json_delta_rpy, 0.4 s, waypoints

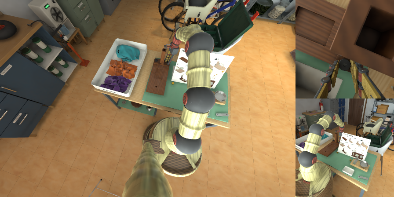R 758 58 884, -7 13 -99, 95 30 -3, 29. Base. Camera 37 197 1678, 35 3 -93, 9 -100 0

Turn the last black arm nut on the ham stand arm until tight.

{"arm": {"position": {"x": -0.7, "y": 0.6, "z": -0.1}, "rotation": {"roll": -6.2, "pitch": 4.1, "yaw": -53.4}, "grip": 0.20}}
